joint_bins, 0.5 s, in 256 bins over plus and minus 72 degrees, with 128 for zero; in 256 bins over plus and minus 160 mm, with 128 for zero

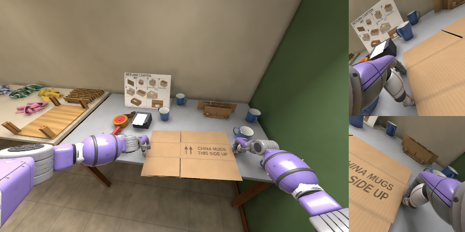R joints 37 35 -31 63 46 -41 3, 535 -303 807, 0 9 -100, 100 7 0, 0, tips 15 40 124, 21 50 125, 4 49 125, -12 51 121. L joints 57 47 -87 83 20 -39 82, 489 239 796, 1 -9 -100, -99 -15 0, 77, tips 8 -2 124, 17 -93 125, 4 -94 126, -12 -93 122. Torso joints 531. Base. Head 7 41. Camera 97 11 1435, 75 10 -66, 13 -99 0

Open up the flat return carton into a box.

129 134 133 137 143 118 127 0 128 128 128 128 129 128 128 128 128 128 128 128 128 128 128 128 128 128 128 186 128 122 129 128 131 129 128 130 128 128 128 128 128 128 128 128 128 128
